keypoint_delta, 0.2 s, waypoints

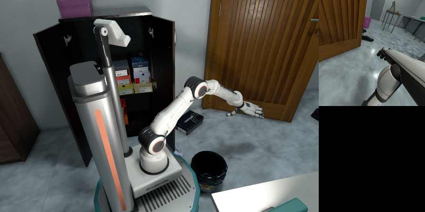R 605 929 1200, 2 94 34, 100 -3 1, 136, tips 21 -53 149, 30 184 147, 6 185 148, -18 186 143, -44 180 115. Base. Camera 1315, -3 56 83, 100 5 0

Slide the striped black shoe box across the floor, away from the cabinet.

R490508532510513472506491513t500500500i500499501m500500500r500500500l500500500
